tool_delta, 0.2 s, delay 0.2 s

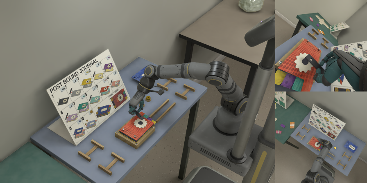R 34 1188 1249, 2 100 -1, -78 1 -62, 6, tips 15 25 91, 15 50 92, 5 38 53. Base. Camera 1264, 2 64 76, 100 -4 0

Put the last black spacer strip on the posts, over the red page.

R555578510500501473494t501505498i501495497m500500500 B500500500
